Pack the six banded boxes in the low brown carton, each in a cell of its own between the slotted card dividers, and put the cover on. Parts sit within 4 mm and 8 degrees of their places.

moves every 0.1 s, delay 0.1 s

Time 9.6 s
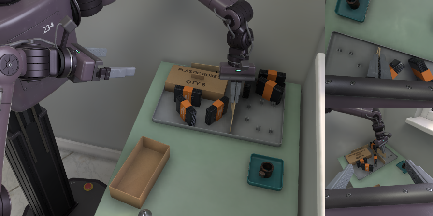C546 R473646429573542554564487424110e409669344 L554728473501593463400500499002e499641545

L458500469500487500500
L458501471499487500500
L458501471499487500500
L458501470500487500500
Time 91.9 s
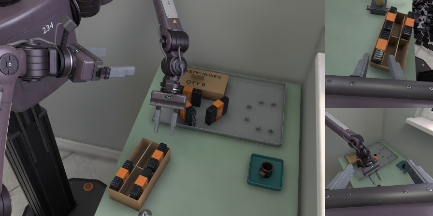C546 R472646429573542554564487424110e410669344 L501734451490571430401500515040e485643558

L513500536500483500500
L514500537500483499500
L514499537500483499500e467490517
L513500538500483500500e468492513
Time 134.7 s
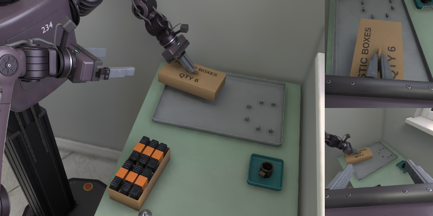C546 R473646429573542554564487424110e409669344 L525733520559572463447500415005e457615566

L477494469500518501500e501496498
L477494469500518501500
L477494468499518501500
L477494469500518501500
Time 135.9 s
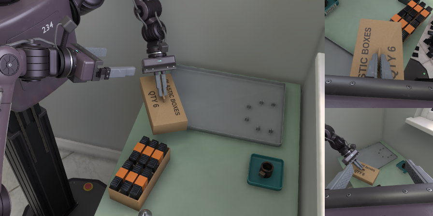C546 R472646429573542554564487424110e409669344 L496726479508573432401496484005e465614564

L476494471500518501500
L476493471500518501500
L476493472500518501500
L477494472500518501500
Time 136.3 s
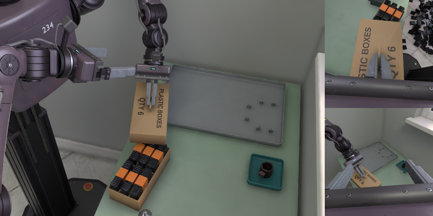C546 R473646429573542554564487424110e409669344 L486723465488573433401495512005e472621563

L477495472500518501500
L478497473500517501500
L483503479500514500500
L488507486500509500500
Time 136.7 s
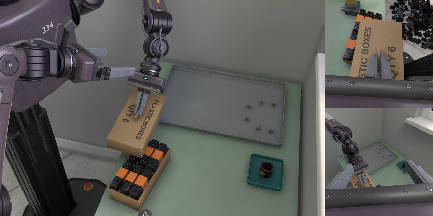C546 R473646429573542554564487424110e409669344 L477722453470573439408493538005e483635559

L492505493500504500500
hold
L498500500500500500500
hold
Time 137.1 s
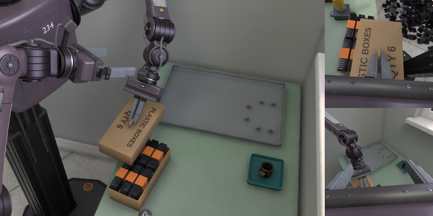C546 R473646429573542554564487424110e409669344 L475724451466573441410493543005e485638558

L500499498
L503499485
L506500469
L509501457
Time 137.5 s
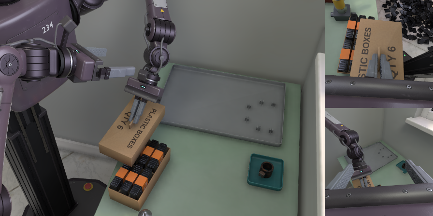C546 R472646429573542554564487424110e409669344 L476724446466573441410493543005e489646554

L510500451
L509499454e524535462
L507500464e519522467
L503503481e509515480
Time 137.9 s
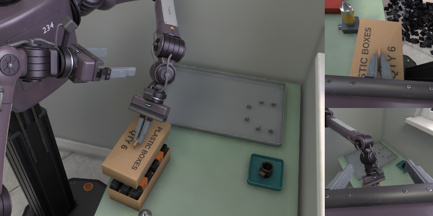C546 R473646429573542554564487424110e410669344 L481725426466573441410493543005e499661539

L499506495e502508492
L498513501
L499517501
L499516500
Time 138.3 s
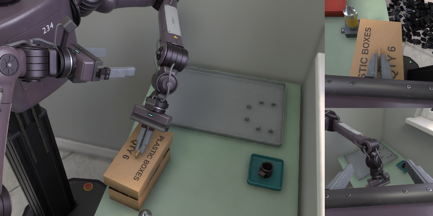C546 R472646429573542554564487424110e410669344 L481729423466573441410493543005e499664537

L499512500
L499508501
L497506503
L497508504498500499500
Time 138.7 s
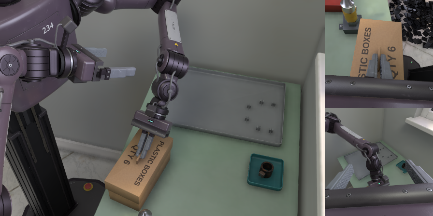C546 R473646429573542554564487424110e409669344 L481734423466573441410493543005e499665537

L498511503497500497500
L498511502496500497500
L498509501496500497500
L498506500
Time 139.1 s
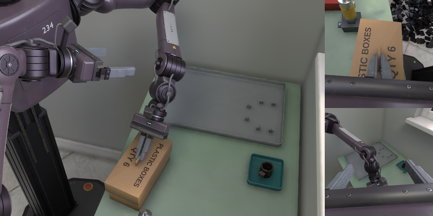C546 R472646429573542554564487424110e409669344 L481739425468571437410498543005e497666540

L498503500
hold
hold
hold
hold
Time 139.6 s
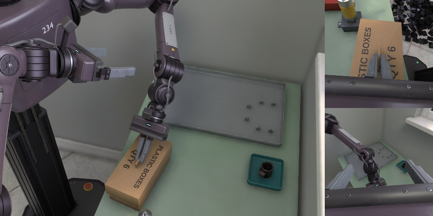C546 R473646429573542554564487424110e409669344 L481741425469571436410500543005e497666540

L499500500500500500515
hold
hold
hold
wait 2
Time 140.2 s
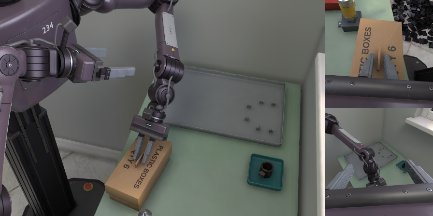C546 R473646429573542554564487424110e409669344 L481741425469571436410500543020e497666540

hold
L498499500
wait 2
L499483500
L500467503500500500540
L506460513500500500540
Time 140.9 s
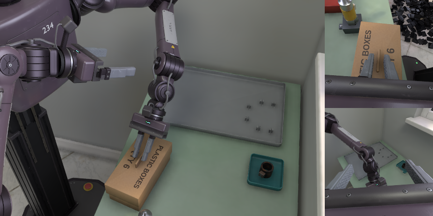C546 R473646429573542554564487424110e409669344 L481734425469571436410500543020e497663541

L510460524500500500540
L515464533500501500540
L517469537500501500540
L514476531500500500540
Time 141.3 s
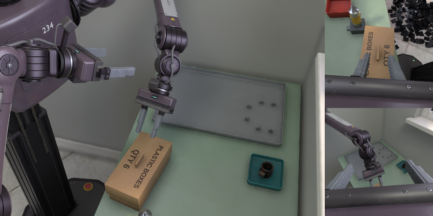C546 R472646429573542554564487424110e409669344 L488718439469571437410500544053e491647553

L510483522500500500540
L505491511500500500540
L500497502500500500530
L499499499
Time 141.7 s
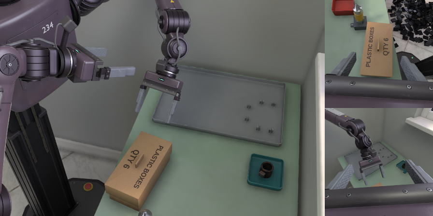C546 R473646429573542554564487424110e409669344 L491713445469571436410500543108e487640557

hold
hold
hold
hold
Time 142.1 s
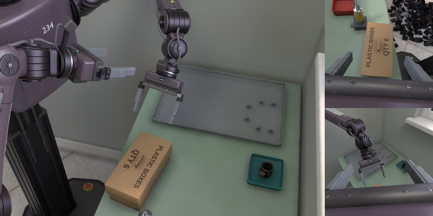C546 R473646429573542554564487424110e409669344 L491713445469571436410500543110e487640557

hold
hold
hold
hold
